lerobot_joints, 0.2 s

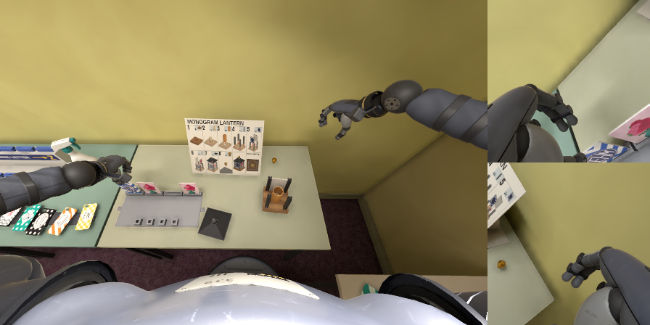R joints 85 63 -97 99 80 -43 9, 575 -280 291, 0 0 -100, 87 50 0, 55, tips 15 12 124, 24 82 126, 7 82 125, -10 40 66, -21 39 59. L joints 49 84 -88 108 23 -37 63, 444 466 147, 0 20 -98, -100 -3 0, 34, tips 15 -22 125, 24 -71 125, 6 -71 126, -10 -41 66, -21 -39 60. Torso joints 787. Base. Camera 120 3 757, 55 2 -84, 4 -100 0
{"right_j1.pos": 85.2, "right_j2.pos": 63.4, "right_j3.pos": -96.5, "right_j4.pos": 99.4, "right_j5.pos": 80.4, "right_j6.pos": -43.0, "right_j7.pos": 9.4, "right_grip.pos": 57, "right_thumb_x.pos": 15.0, "right_thumb_y.pos": 11.7, "right_thumb_z.pos": 124.4, "right_index_x.pos": 24.0, "right_index_y.pos": 81.6, "right_index_z.pos": 125.6, "right_middle_x.pos": 6.6, "right_middle_y.pos": 81.6, "right_middle_z.pos": 125.0, "right_ring_x.pos": -9.7, "right_ring_y.pos": 40.0, "right_ring_z.pos": 66.1, "right_little_x.pos": -21.1, "right_little_y.pos": 39.4, "right_little_z.pos": 59.5, "left_j1.pos": 48.9, "left_j2.pos": 83.6, "left_j3.pos": -87.7, "left_j4.pos": 108.2, "left_j5.pos": 22.5, "left_j6.pos": -37.1, "left_j7.pos": 63.3, "left_grip.pos": 36, "left_thumb_x.pos": 15.1, "left_thumb_y.pos": -21.8, "left_thumb_z.pos": 124.7, "left_index_x.pos": 23.8, "left_index_y.pos": -70.9, "left_index_z.pos": 124.9, "left_middle_x.pos": 6.3, "left_middle_y.pos": -71.4, "left_middle_z.pos": 125.6, "left_ring_x.pos": -9.8, "left_ring_y.pos": -40.7, "left_ring_z.pos": 65.8, "left_little_x.pos": -21.5, "left_little_y.pos": -38.8, "left_little_z.pos": 59.9, "t1.pos": 786.6, "forward.pos": 0.0, "left.pos": 0.0, "turn_left.pos": 0.0}

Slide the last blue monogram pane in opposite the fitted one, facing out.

{"right_j1.pos": 85.2, "right_j2.pos": 63.3, "right_j3.pos": -96.5, "right_j4.pos": 99.3, "right_j5.pos": 80.4, "right_j6.pos": -43.0, "right_j7.pos": 9.3, "right_grip.pos": 57, "right_thumb_x.pos": 15.0, "right_thumb_y.pos": 11.7, "right_thumb_z.pos": 124.4, "right_index_x.pos": 24.0, "right_index_y.pos": 81.8, "right_index_z.pos": 125.6, "right_middle_x.pos": 6.6, "right_middle_y.pos": 81.1, "right_middle_z.pos": 124.9, "right_ring_x.pos": -9.8, "right_ring_y.pos": 40.0, "right_ring_z.pos": 66.2, "right_little_x.pos": -21.7, "right_little_y.pos": 39.4, "right_little_z.pos": 58.9, "left_j1.pos": 47.2, "left_j2.pos": 84.3, "left_j3.pos": -88.2, "left_j4.pos": 106.1, "left_j5.pos": 20.4, "left_j6.pos": -33.8, "left_j7.pos": 64.5, "left_grip.pos": 35, "left_thumb_x.pos": 15.2, "left_thumb_y.pos": -21.9, "left_thumb_z.pos": 124.8, "left_index_x.pos": 23.8, "left_index_y.pos": -71.0, "left_index_z.pos": 124.9, "left_middle_x.pos": 6.2, "left_middle_y.pos": -71.3, "left_middle_z.pos": 125.7, "left_ring_x.pos": -9.8, "left_ring_y.pos": -40.7, "left_ring_z.pos": 65.9, "left_little_x.pos": -21.2, "left_little_y.pos": -38.7, "left_little_z.pos": 60.0, "t1.pos": 786.6, "forward.pos": 0.0, "left.pos": 0.0, "turn_left.pos": 0.0}
